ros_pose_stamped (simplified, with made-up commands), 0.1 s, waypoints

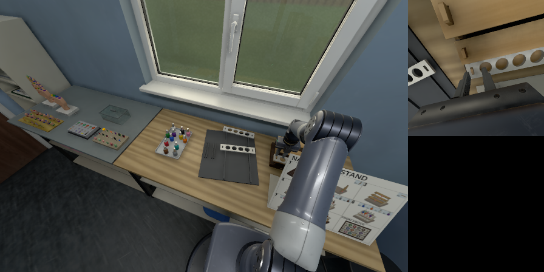R 626 -86 88, 0 0 -100, 3 -100 0, 28. Base. Camera 16 179 810, 63 22 -75, 32 -95 0
pose: {position: {x: 0.6264, y: -0.0859, z: 0.0880}, orientation: {x: 1.000, y: 0.015, z: 0.001, w: 0.002}}
gripper: {position: 0.0284}
base: {forward: 0.0000, left: 0.0000, turn_left: 0.000}

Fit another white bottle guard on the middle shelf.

pose: {position: {x: 0.6277, y: -0.0557, z: 0.0853}, orientation: {x: 1.000, y: -0.011, z: 0.002, w: -0.001}}
gripper: {position: 0.0278}
base: {forward: 0.0002, left: 0.0007, turn_left: 0.000}
